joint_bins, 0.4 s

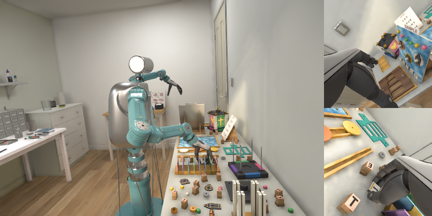R joints 3 67 -23 125 28 -56 51, 408 -338 15, -1 0 -100, 100 0 -1, 21, tips 15 28 125, 21 64 125, 4 64 125. L joints 61 113 -32 129 105 -62 17, 360 400 334, 0 0 -100, -99 17 0, 96, tips 15 12 123, 21 -106 124, 4 -106 125. Torso joints 296. Base. Camera 157 -1327 507, 4 98 -17, 99 -6 -8

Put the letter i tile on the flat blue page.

128 129 129 130 129 127 128 16 128 129 128 128 128 128 129 127 128 128 128 128 128 128 128 128 255 128 128 128 128 128 128 128 128 128 128 128 128 128
